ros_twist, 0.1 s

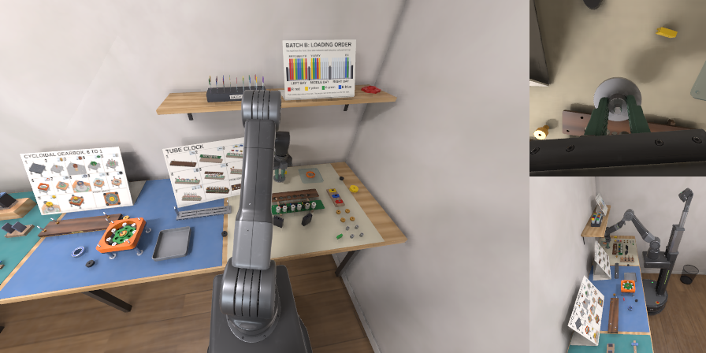R 626 -203 82, 0 0 -100, 25 -97 0, 24. Base. Head -9 41. Camera -84 -14 723, 74 -11 -66, -15 -99 0

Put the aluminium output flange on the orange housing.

twist: {linear: {x: -0.086, y: 0.034, z: 0.159}, angular: {x: 0.00, y: -0.01, z: -0.09}}
gripper: {position: 0.000}
cmd_vel: {linear: {x: 0.000, y: 0.000}, angular: {z: 0.00}}
head: {pan: 0.00, tilt: 0.00}
